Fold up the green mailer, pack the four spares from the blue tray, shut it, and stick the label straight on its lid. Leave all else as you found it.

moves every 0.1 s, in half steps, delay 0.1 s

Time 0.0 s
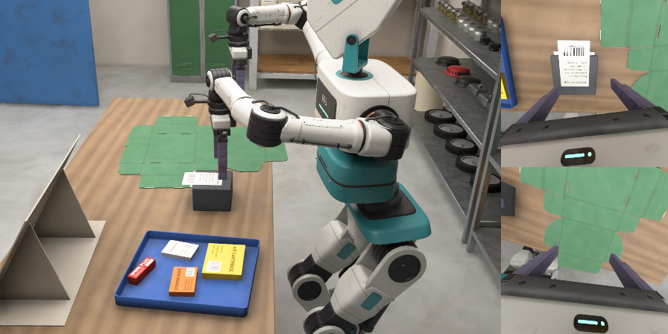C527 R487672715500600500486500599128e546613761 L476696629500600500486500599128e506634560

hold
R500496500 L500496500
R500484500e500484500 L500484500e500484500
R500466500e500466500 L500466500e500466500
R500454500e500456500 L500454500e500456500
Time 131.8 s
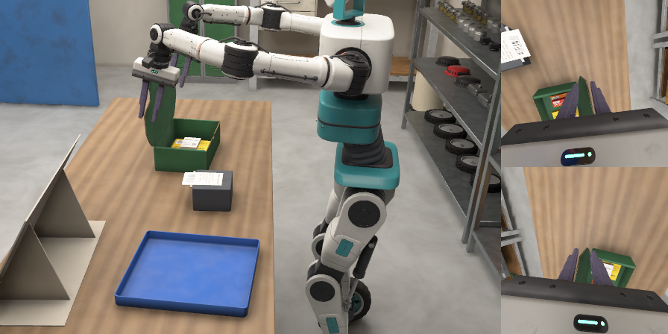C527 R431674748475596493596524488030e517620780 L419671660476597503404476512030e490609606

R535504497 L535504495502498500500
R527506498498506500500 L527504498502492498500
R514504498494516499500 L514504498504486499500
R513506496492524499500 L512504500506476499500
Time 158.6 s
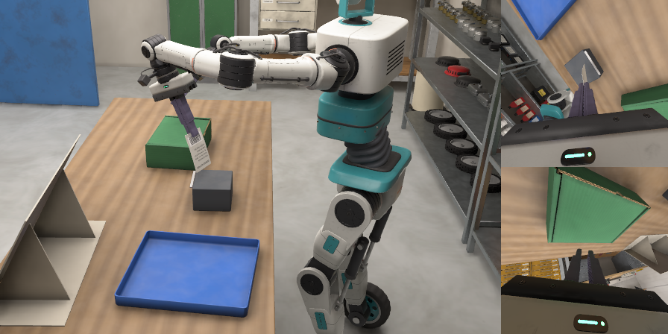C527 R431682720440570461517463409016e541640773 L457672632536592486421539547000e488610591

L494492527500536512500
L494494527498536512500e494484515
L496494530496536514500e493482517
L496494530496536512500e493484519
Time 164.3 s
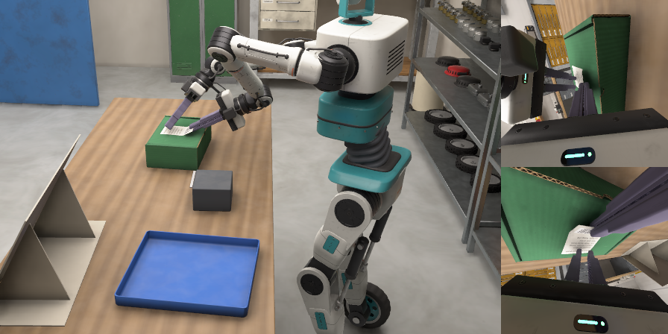C527 R427696703440569460518463409015e537645758 L447697704411545502545589494000e478613659

hold
hold
L502500500500500500511
hold
hold
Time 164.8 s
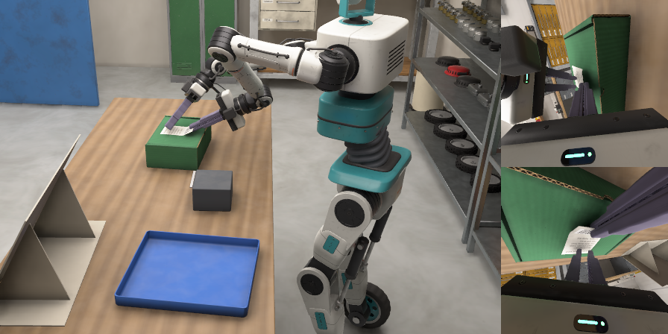C527 R427697703440569460518463409015e537646758 L447697704411545502545589494000e478613659

L502502500
hold
hold
L504502501
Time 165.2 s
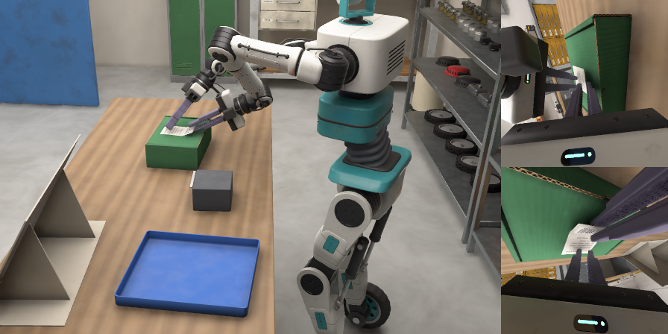C527 R427697703440569460518463409015e537646758 L447697704411545502544589495011e478613660

L516494498
L531484495
L539466482
R500512498 L542452464e497472477
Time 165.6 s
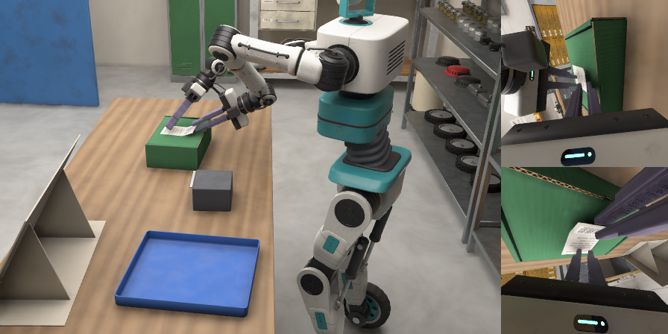C527 R427697703440569460518463409015e537646758 L451695704411545502545589494011e479612660

R504500499 L531446444
R512488498 L516450432
R531484495 L507460440
R547488495 L503472456
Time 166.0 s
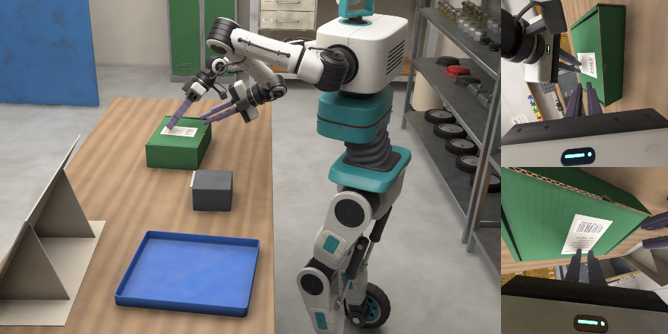C527 R428696703440570460518463409016e538645760 L458684693411546503546589494011e478604652

R539506496 L500486476
R521518497 L499496492
R509522497
R502518500500500500500
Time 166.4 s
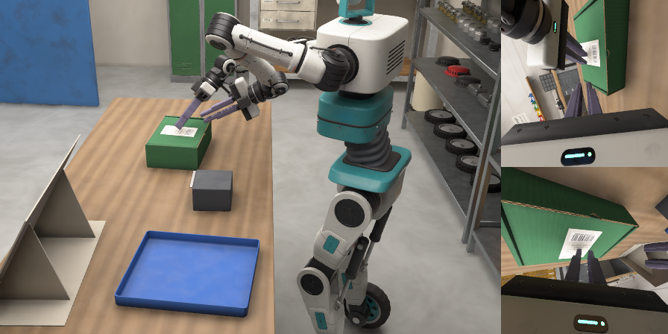C527 R436696702440570460518463409016e541647767 L459680687411545502545589494011e478600646

R500514500
R502512500
R504500501
R512490500
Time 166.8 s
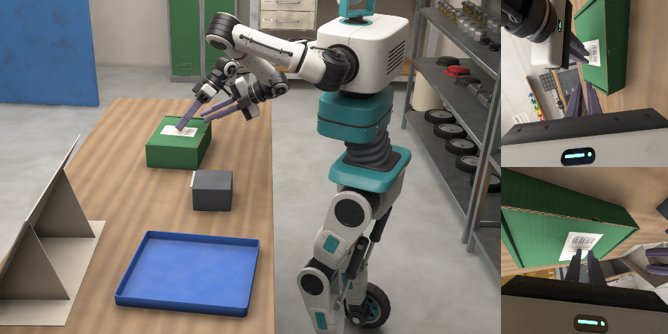C527 R436697702439569460518463409015e541648767 L459680687411545502545589494011e478600647

R535486495
R552488494
R543504496
R523518497
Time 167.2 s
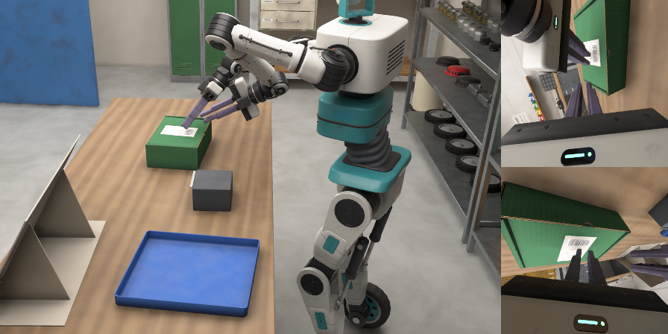C527 R443695701440569460518463409016e544647773 L459680687411545502545589494011e478600646

R507520497
R502518498
R500516500
hold
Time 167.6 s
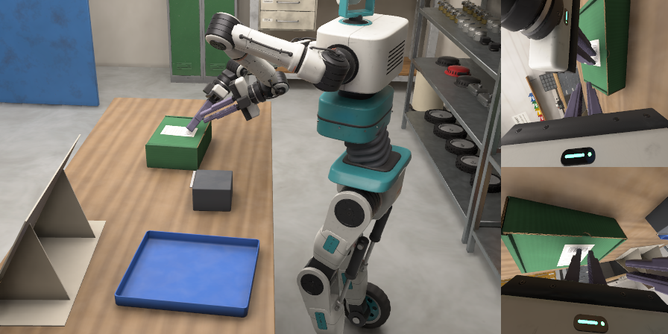C527 R446697701440569460518463409015e545649775 L459680687411545502545589494011e478600647

hold
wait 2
L496502499
hold
R500514498
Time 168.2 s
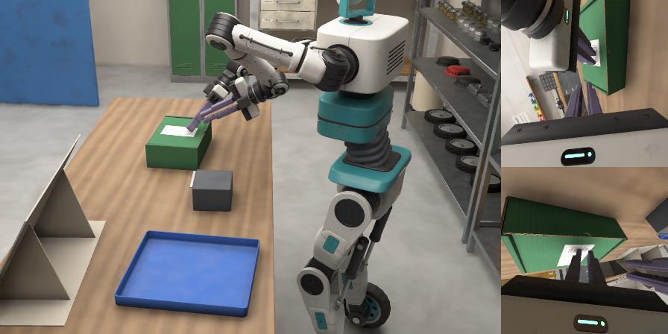C527 R446697701439569460518463409015e545649775 L458681687411545502545589494011e478600646

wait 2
R500494500500500498540 L498500500500500500539
R501474504500500498540
R505448523500500498540
R512438544500500500540
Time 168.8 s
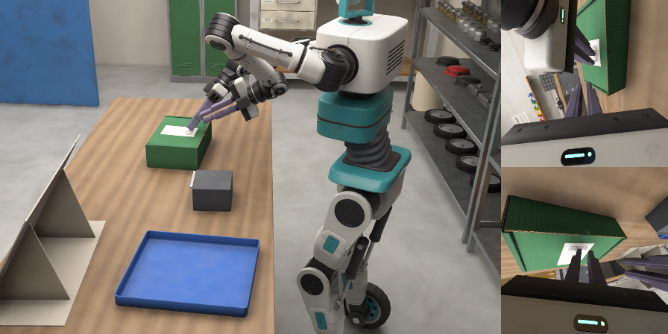C527 R446695701440569460518463409016e545648775 L458681686411545502545589494011e478600646

R518446569498500500523
R522460586 L500502500
R521464592
R523466590
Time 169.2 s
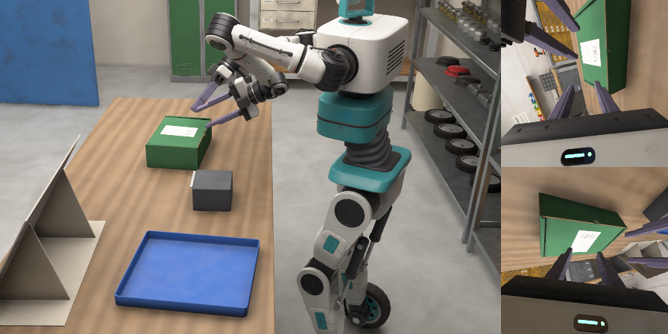C527 R449683716440569460517463409060e551643786 L458681687411545502545589494050e478600646

R522466584
R519470576
R515478559
R510484544
